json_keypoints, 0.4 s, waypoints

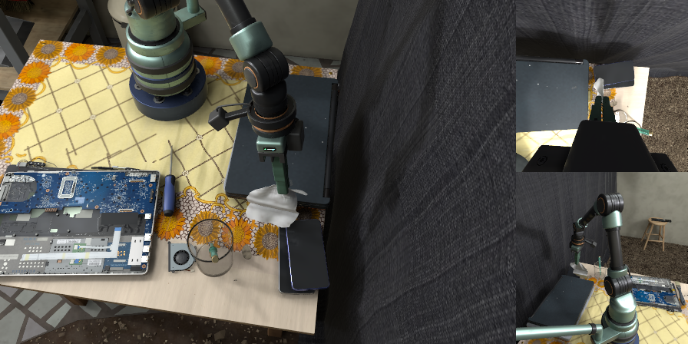R 427 0 148, 21 0 -98, 67 -73 14, 2. Camera 721 -254 802, -44 30 -85, 59 81 -2
{"arm": {"points": [401.5, 0.0, 265.7, 419.3, 7.9, 146.8, 433.8, -7.8, 149.9]}}

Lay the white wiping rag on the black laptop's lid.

{"arm": {"points": [305.6, 85.3, 212.3, 322.2, 98.5, 93.7, 336.5, 84.6, 95.9]}}
